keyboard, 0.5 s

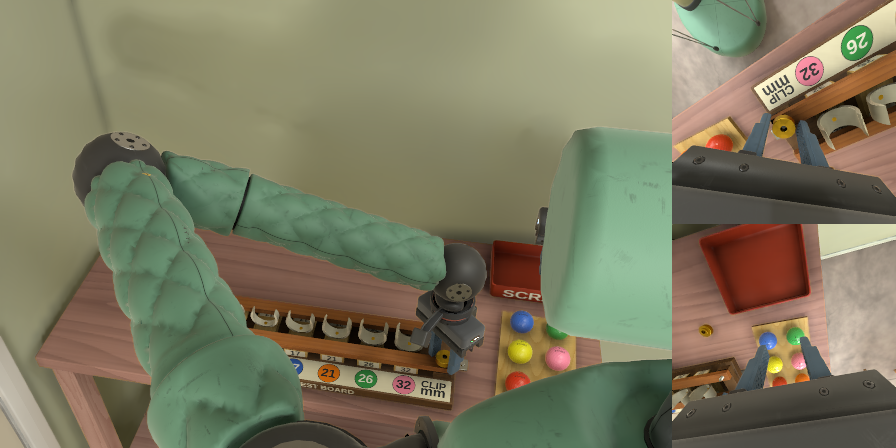R 383 879 844, 0 100 0, 98 0 -19, 44. L 172 959 716, 0 100 0, -58 0 81, 37. Base. Camera 1022, -1 67 74, 100 1 0

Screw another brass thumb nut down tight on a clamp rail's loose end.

L> q60
